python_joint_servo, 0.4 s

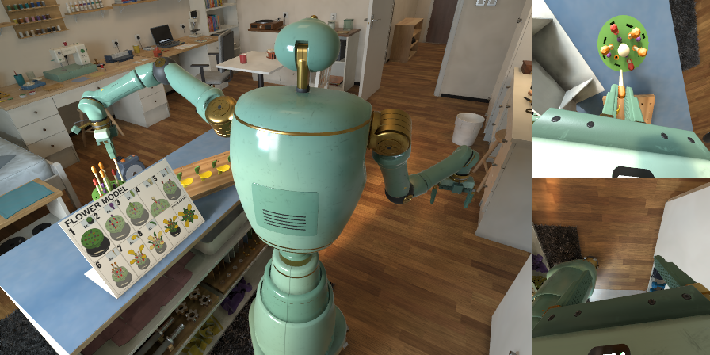R joints 26 11 48 85 40 -134 -2, 350 -558 43, 0 -1 -100, 0 -100 1, 110. L joints 129 54 91 74 -95 -83 25, 49 732 283, 1 -1 -100, 83 56 0, 13. Torso joints 378. Base. Camera -783 -187 876, 78 27 -57, 29 -95 -5
right.servo_j([0.445, 0.187, 0.838, 1.485, 0.690, -2.331, -0.027])
right.gripper.move(0.110)
left.servo_j([2.243, 0.940, 1.589, 1.299, -1.656, -1.454, 0.445])
left.gripper.move(0.013)
torso.move(0.378)
base.move(0.000, 0.000, 0.000)

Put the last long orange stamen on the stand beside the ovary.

left.servo_j([2.236, 1.039, 1.589, 1.240, -1.647, -1.428, 0.395])
left.gripper.move(0.000)
